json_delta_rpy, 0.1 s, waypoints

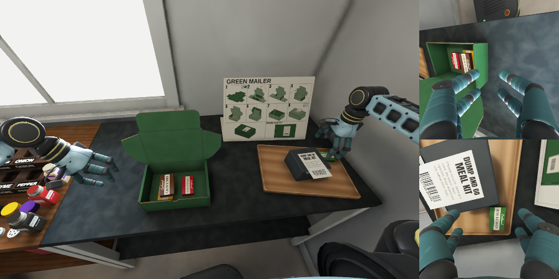R 421 -593 118, 0 2 -100, 94 -33 0, 94, tips 18 -55 131, 19 55 131, -19 54 132, -19 -55 131. L 465 222 161, -7 -42 -90, 16 89 -43, 30, tips 18 23 131, 19 -23 131, -19 -23 131, -19 23 131. Base. Head -15 47. Camera 130 -22 612, 66 -18 -73, -26 -97 0

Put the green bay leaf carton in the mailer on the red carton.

{"right": {"position": {"x": 1.4, "y": -46.7, "z": -9.2}, "rotation": {"roll": -0.7, "pitch": 0.2, "yaw": -1.3}, "grip": 0.85, "thumb": {"thumb_x": 0.0, "thumb_y": 0.2, "thumb_z": -0.1}, "index": {"index_x": 0.0, "index_y": 0.2, "index_z": -0.1}, "middle": {"middle_x": 0.0, "middle_y": 0.8, "middle_z": -0.1}}, "left": {"position": {"x": 0.1, "y": 0.0, "z": 0.0}, "rotation": {"roll": 0.2, "pitch": -0.3, "yaw": 0.2}, "thumb": {"thumb_x": 0.0, "thumb_y": 0.6, "thumb_z": 0.7}, "index": {"index_x": 0.0, "index_y": -1.3, "index_z": 0.6}, "middle": {"middle_x": 0.0, "middle_y": -0.1, "middle_z": -0.2}, "ring": {"ring_x": 0.0, "ring_y": 0.2, "ring_z": 0.0}}, "base": {"forward": 0.0, "left": -0.2, "turn_left": 0.0}, "head": {"pan": 0.5, "tilt": 0.0}}
